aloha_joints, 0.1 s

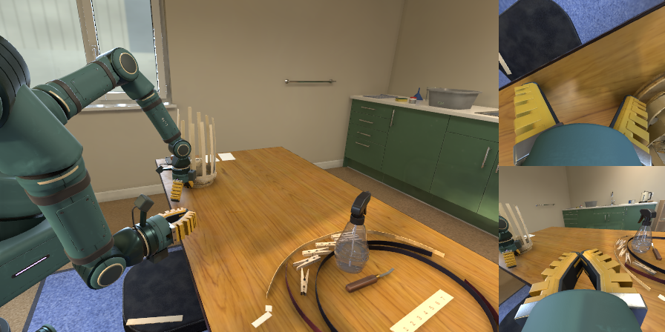R joints -38 74 2 114 148 77 -16, 385 313 909, 28 96 1, 96 -29 8, 0. L joints 101 43 22 95 143 -28 134, 104 684 745, 0 0 -100, -18 98 0, 87. Torso joints 94. Camera 719 -151 1244, -35 87 -35, 93 38 2
[1.762, 0.755, 0.392, 1.660, 2.497, -0.491, 2.338, 1.00, -0.660, 1.300, 0.032, 1.984, 2.575, 1.352, -0.286, 0.00, 0.094]

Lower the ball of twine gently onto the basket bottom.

[1.790, 0.798, 0.436, 1.562, 2.495, -0.558, 2.300, 1.00, -0.660, 1.302, 0.032, 1.982, 2.575, 1.353, -0.286, 0.00, 0.094]
